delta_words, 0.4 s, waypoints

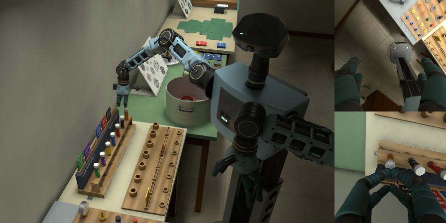R -225 991 1418, -10 100 0, -1 0 -100, 0, tips 19 -5 131, 19 8 131, -19 5 130, -19 -8 130. L 201 663 577, 0 100 0, -59 0 81, 112, tips 19 66 131, 19 -66 131, -19 -66 131, -19 66 131. Base. Camera 1189, 1 59 81, 100 -2 0

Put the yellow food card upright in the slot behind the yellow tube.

R right 6 up 26 near 17 ccw 3 open 12t500489500i500509500m500510501r500492501 L right 0 B500500500
